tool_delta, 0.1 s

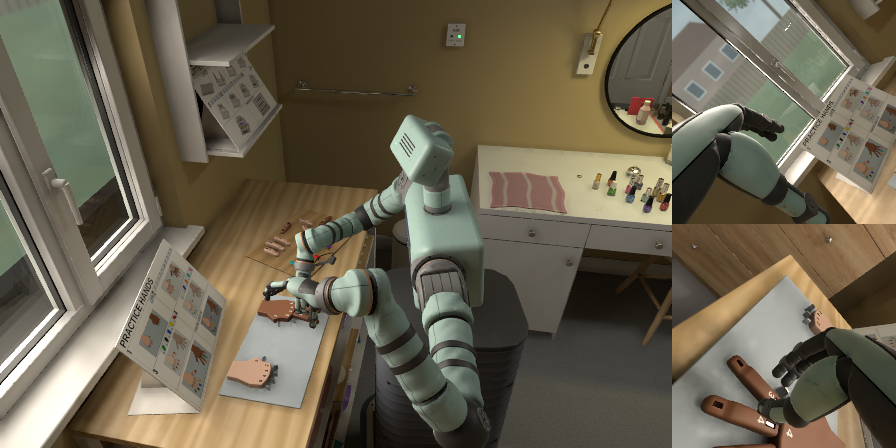R -128 1096 1112, -1 100 -2, -28 -2 -96, 25, tips 13 19 104, 17 56 105, 3 57 106. L -105 681 687, -37 91 19, 80 42 -42, 81, tips 13 10 103, 18 -89 104, 3 -90 105. Base. Camera 1930, -2 58 82, 100 3 0

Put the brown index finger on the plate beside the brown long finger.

R506464482500501488498t500502500i500501500m500501499 L500500500t500500500i500500500 B500500500
